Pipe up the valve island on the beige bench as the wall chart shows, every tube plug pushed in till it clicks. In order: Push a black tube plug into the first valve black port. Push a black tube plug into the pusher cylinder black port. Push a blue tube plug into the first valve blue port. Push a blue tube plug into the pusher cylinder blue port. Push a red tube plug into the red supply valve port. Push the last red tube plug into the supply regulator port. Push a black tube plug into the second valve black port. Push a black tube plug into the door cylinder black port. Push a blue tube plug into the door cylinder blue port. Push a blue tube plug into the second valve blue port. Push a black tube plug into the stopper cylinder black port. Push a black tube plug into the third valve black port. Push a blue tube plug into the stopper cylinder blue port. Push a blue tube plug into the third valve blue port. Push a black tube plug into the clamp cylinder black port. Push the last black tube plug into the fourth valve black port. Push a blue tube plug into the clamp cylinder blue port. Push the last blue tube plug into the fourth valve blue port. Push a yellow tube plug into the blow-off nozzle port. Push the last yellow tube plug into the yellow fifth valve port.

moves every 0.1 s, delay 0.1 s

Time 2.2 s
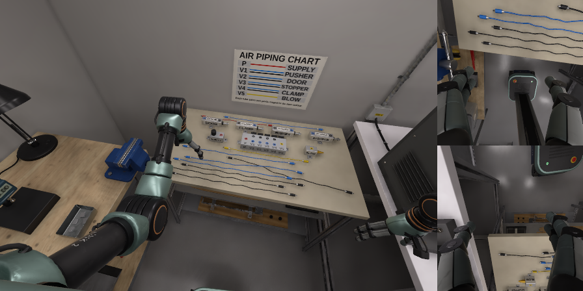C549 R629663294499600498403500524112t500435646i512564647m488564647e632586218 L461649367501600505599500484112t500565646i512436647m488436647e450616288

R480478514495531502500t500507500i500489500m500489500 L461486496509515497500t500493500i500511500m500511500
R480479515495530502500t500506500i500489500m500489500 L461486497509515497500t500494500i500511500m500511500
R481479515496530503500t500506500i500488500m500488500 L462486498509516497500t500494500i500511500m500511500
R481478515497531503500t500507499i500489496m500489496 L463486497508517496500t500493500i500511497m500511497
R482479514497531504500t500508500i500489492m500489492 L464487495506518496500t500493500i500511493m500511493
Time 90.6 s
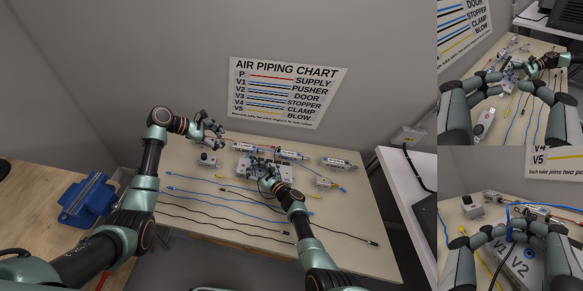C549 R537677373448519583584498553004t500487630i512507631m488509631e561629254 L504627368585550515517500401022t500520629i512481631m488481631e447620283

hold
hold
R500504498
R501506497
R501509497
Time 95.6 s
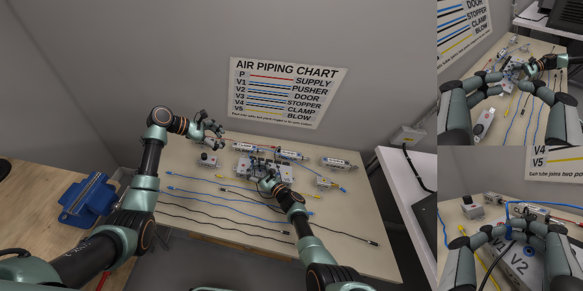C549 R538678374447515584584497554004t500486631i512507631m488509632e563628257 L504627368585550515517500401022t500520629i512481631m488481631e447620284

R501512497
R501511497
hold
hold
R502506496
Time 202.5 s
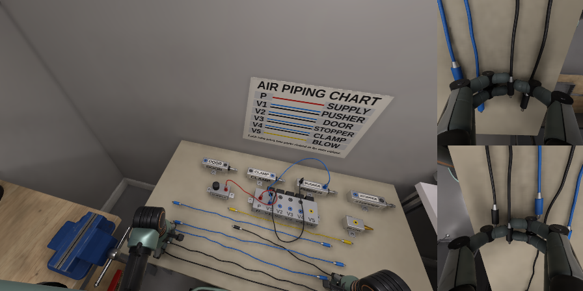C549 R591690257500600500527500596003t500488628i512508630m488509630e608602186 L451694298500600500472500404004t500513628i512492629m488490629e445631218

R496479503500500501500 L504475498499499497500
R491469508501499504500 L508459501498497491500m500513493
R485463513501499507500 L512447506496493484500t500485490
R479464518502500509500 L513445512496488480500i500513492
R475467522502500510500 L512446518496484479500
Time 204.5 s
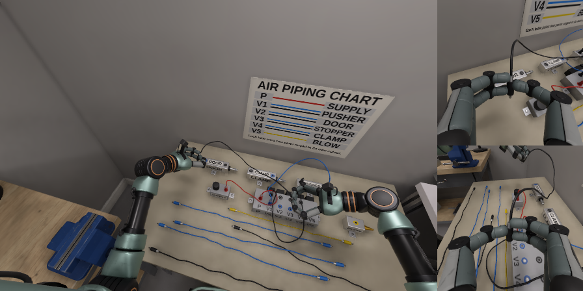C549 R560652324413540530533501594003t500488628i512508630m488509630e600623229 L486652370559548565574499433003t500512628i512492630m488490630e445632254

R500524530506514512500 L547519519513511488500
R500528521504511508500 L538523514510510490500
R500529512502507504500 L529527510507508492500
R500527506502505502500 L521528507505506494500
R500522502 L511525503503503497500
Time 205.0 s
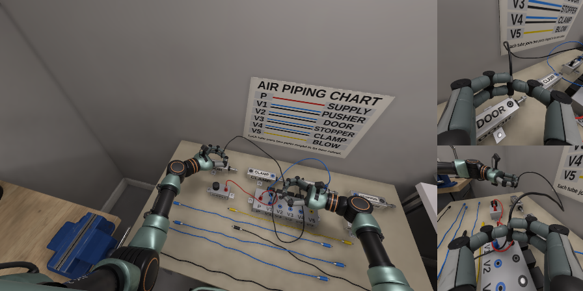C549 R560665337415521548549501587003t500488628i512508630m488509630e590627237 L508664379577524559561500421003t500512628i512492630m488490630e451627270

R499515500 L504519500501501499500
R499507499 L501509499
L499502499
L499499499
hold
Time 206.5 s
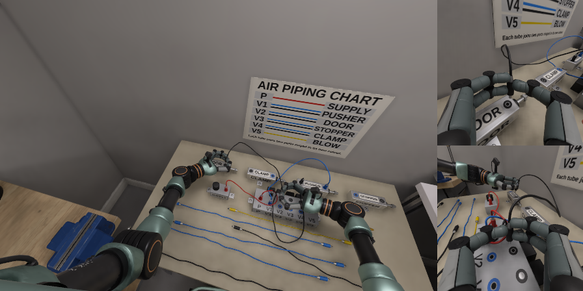C549 R560671338416521550551500586003t500488628i512508630m488509630e589628239 L510671379578522559560500420003t500512628i512492630m488490630e452625273

hold
R500501500 L500502500
R502507502 L499510502
R502510503 L499513504
R501508502 L499511502
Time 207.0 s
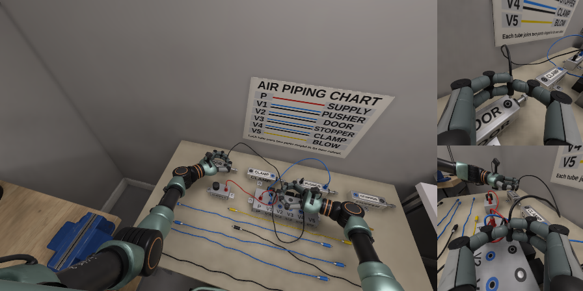C549 R561674339416521550551500586003t500488628i512508630m488509630e588627242 L510674380578521559560500420003t500512628i512492630m488490630e452623278

R500506500 L499507500
R499504498 L499504498
R500503497 L498503497
R502503496 L496502495
R504504495t500516490i500486492m500485491 L494503493t500484490i500514492m500514492
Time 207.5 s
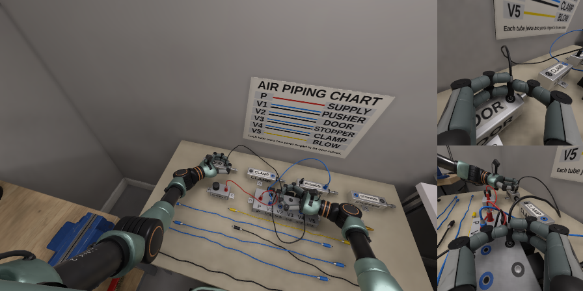C549 R561677339416520550551500586003t500488628i512508630m488510631e588627244 L510677381578521559560500420003t500512628i512492630m488490630e452622280

R505504494 L492505492500500500500
R505504494 L493506493
L495505494t500483488i500515491m500515491
Rt500517488i500486492m500484490 L496505495
hold
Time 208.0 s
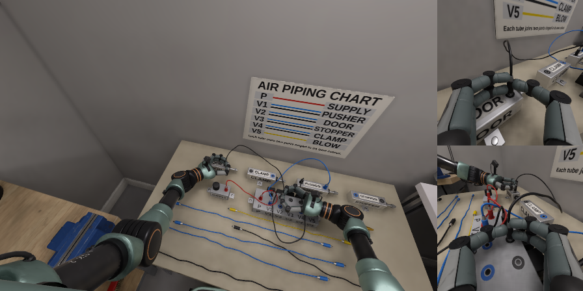C549 R563677338415520550551500586003t500488630i512507630m488510632e588627244 L508678379578520559560500420003t500512630i512492630m488490632e451623279

hold
hold
Lt500482487m500516490
hold
hold
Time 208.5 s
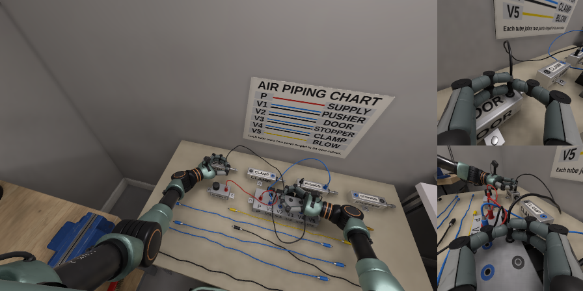C549 R563677338415520550551500586003t500488630i512507630m488510632e588627244 L508678379578520559560500420003t500512630i512492631m488490632e451623279

hold
hold
hold
hold
R502505496 L496506495
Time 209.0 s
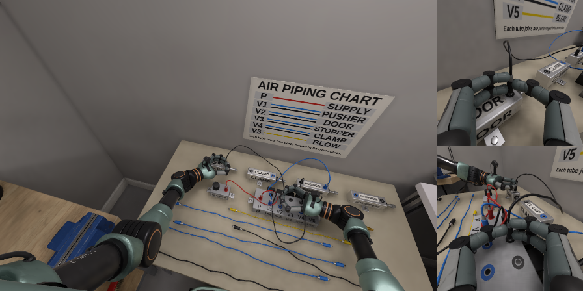C549 R563677338415520550551500586003t500488630i512507630m488510632e588627244 L508678379578520559560500420003t500511630i512492631m488490632e451623279

R501507496 L495508494
R501509496 L495510494
R501510496 L496511495
R500510497 L497511496
R499509498 L497511496
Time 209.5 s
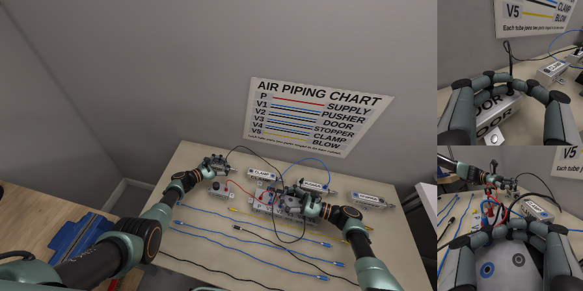C549 R563679339416520550551500586003t500488630i512507630m488510632e588627246 L508679379579520559560501420003t500511630i512492631m488489632e451622281

L497509497
hold
hold
hold
Rm500483489 Lm500517489
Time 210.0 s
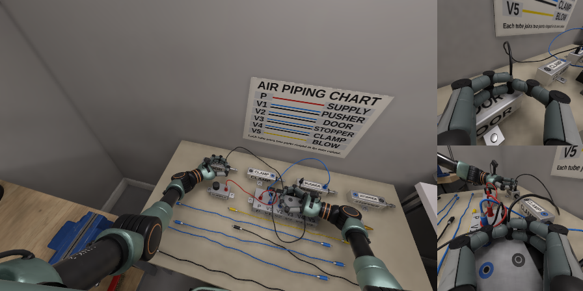C549 R563679339416520550551500586003t500488630i512507630m488510632e588627247 L508679380579520559560501420003t500511630i512492631m488489632e451621282

Rt500512491i500492494m500489492 Lt500488491i500510493m500512492
Rt500501497i500503499m500500497 Lt500499496i500499497m500501496
Rt500493500i500510500m500508498 Lt500507500i500491499m500493498
Rt500492501i500511501m500509499 Lt500509501i500489500m500492499
Rt500491501i500511501m500509500 Lt500509502i500489502m500491500
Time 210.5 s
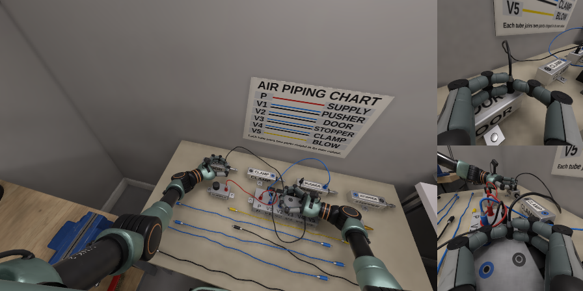C549 R562680339415520550551500586013t500483629i512515630m488513629e588627246 L508680379579520559560501420013t500516629i512486629m488486630e451621282

Rt500496501i500505501m500509502 Lt500504500i500494501m500492500
Rt500499500i500501500m500509502 Li500499500m500492500
R503504499t500501500 L497504498t500499499i500501500m500493501
R510499495m500509503 L490499493m500494502
R517493490 L483493488m500495503
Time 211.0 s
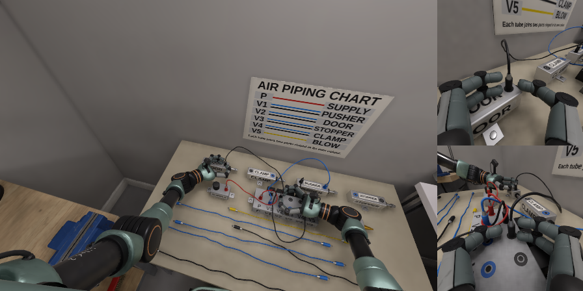C549 R564680337416521550551500586023t500480629i512519630m488520630e588627245 L507680378578521559560501420022t500520629i512481630m488479630e450623278

R519481487499500499500m500505502 L479481485498502502500
R516469486498500497500m500499500 L479469486497505504500m500501501
R514463486497499495500m500495499 L477465488496507506500m500504499
R514460484495498491500 L476466490495511509500m500504499
R514459482492496486500 L474470493493515514500
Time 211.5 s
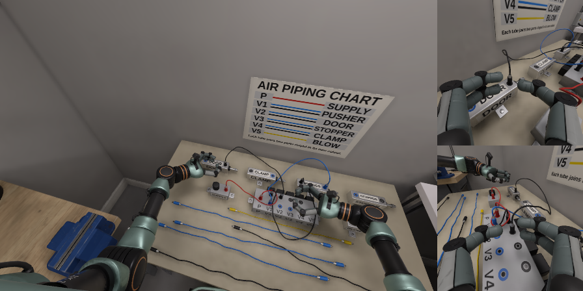C549 R573664330417531547550500587023t500480629i512519630m488521631e601622229 L495666371581533548551501414022t500519629i512482631m488480631e441630266

R514462479490495481500m500498500 L471472494491517518500m500502500
R515470475489495477500 L467473493491518521500
R515480472488494475500 L464475489492517523500
R515487472488494474500 L460479485493515526500
R516494472488494474500 L459488480493513528500
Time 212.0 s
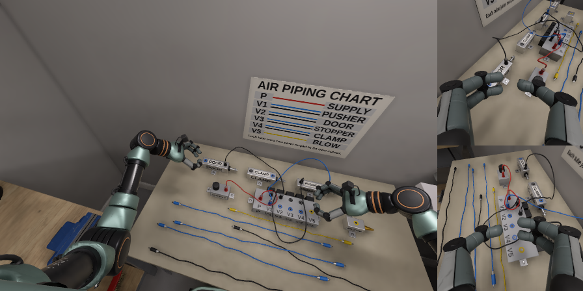C549 R582651316437573528541499591021t500480629i512519630m488519631e622603220 L476653365569570517522501402021t500519629i512482631m488482631e431624276

R516500471488494474500 L461498474494512528500
R516509471489494474500 L465510468495513528500
R516520471490494473500 L474523464497515527500
R515531473491494474500 L483533462499518525500
R512543477492496477500 L489541460500520524500
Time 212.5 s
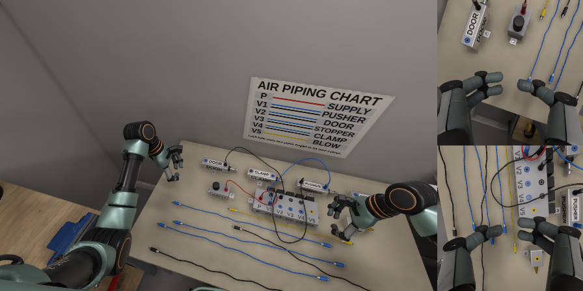C549 R593660300479598507530500595021t500480629i512519630m488519631e619606218 L458662347527596499496500400020t500519629i512482631m488482631e436627271

R509550481494497482500 L493545463501519521500
R505551486495497488500 L496546471502516516500
R502546490497498492500 L498544478502512511500
R500534495499499496500 L499534488501507506500
R499523497499499498500 L499523495500503503500
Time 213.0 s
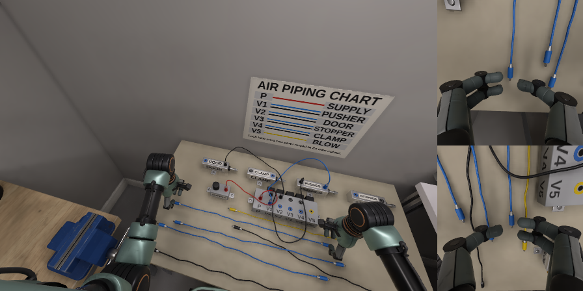C549 R597686294500600499527501596021t500480629i512519630m488519631e598623215 L455686334500600499471499404020t500519629i512482631m488482631e447632256

R499511499 L500512498
hold
hold
hold
R500504500501501500500 L501503499501499499500
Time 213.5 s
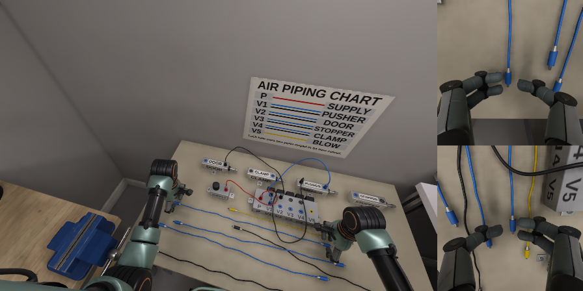C549 R596688294501600498526502597021t500480629i512519630m488519631e595624215 L455688334499600498471498404020t500519629i512482631m488482631e448632256

R500508501502501501500 L503507500502498499500
R500510501502501501500 L502510500
R500511500 L500511500
R499511499 L499511499
R499509499 L499509500
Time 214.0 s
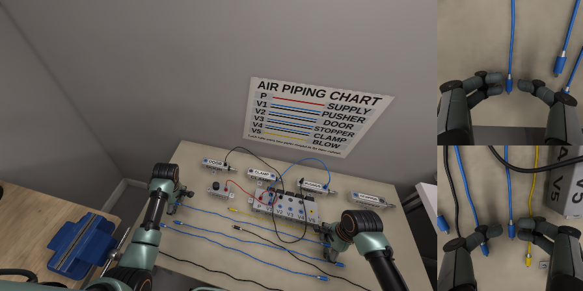C549 R597693294499600500527500596021t500480629i512519630m488519631e593625215 L456693334500600500473500404020t500519629i512482631m488482631e448632255

hold
L499502499
hold
Ri500500501 Lt500501501m500499501
Rt500503501i500496501m500497501 Lt500497501i500503501m500503501
Rt500504501m500496501 Lt500496501i500504501m500504501
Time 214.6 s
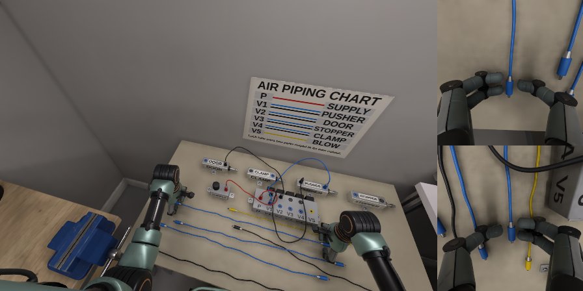C549 R597694295500600501527499596020t500481629i512518630m488518630e593626216 L456694335500600501473501404019t500519629i512482630m488483630e448632256

Ri500495501m500496501 Li500504500m500504500
Rt500503500i500495500m500495500 Lt500496500i500505500m500505500
Rt500503500i500495500m500495500 Li500505500m500505500
Ri500495500m500495500 Lt500497500
Rt500503501i500496501m500496501 Lt500502501i500504501m500499501
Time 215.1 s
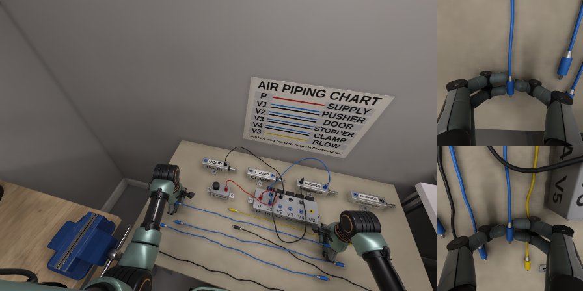C549 R597694295500600501527499596008t500486629i512511630m488512630e593626216 L456694335500600501473501404008t500514629i512489630m488489630e448632256

Rt500498501i500498501m500501501 Lt500499499i500501499m500501499
Rt500505497i500495498m500495498 L500502498t500492496i500506497m500507497
Rt500512492i500490494m500490494 Lt500486491i500510493m500512493
R499501496t500517489i500486492m500486492 L500499498t500485490i500512493m500513493
R496492489 L501490497500500499500t500485490i500513493m500513493
